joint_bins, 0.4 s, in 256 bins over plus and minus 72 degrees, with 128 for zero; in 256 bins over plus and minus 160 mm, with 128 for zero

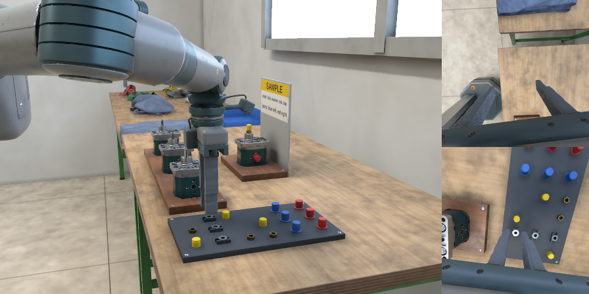R joints 98 62 -109 121 87 -78 -121, 501 -338 46, 0 0 -100, -1 -100 0, 26. L joints 106 81 -88 116 -80 105 -48, 449 492 213, 0 1 -100, 99 10 0, 95. Torso joints 720. Base. Camera 310 -1114 368, 26 93 -25, 96 -27 -1

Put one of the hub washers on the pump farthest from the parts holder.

126 128 127 128 126 130 129 52 128 128 128 128 128 128 128 189 128 128 128 128
